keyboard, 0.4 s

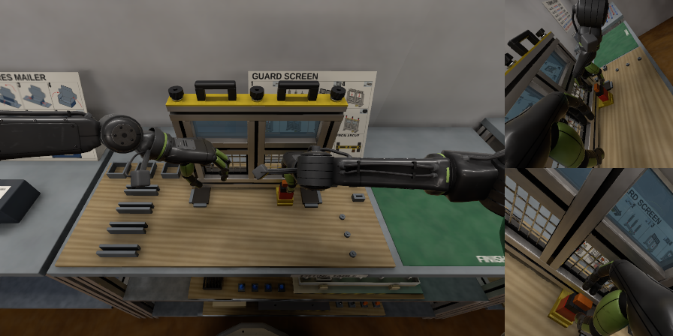R 101 513 399, 1 100 8, -3 -8 100, 35, tips 15 22 124, 24 72 125, 7 72 125, -10 41 65, -21 39 59. L -102 443 352, 17 98 6, -93 18 -33, 45, tips 15 -17 125, 24 -77 125, 6 -77 125, -10 -41 66, -22 -39 60. Base. Head 0 49. Camera 626, 0 75 66, 100 0 0

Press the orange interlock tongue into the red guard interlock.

R> d1 r47 s51 k1 z16 thumb 0 -2 0 index 0 2 0 middle -1 4 0 L> x1
